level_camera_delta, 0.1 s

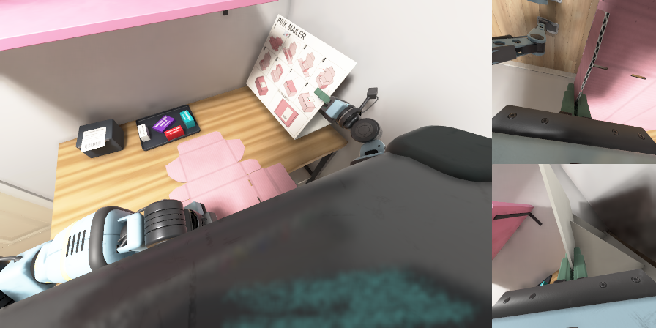R 254 372 533, -46 -1 89, 77 49 40, 3. L -86 527 112, 31 94 15, -44 0 90, 3. Base. Camera 1356, 0 84 54, 100 0 0

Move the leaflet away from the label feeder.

R500513500501500501497 L500501500500500500501 B500500500
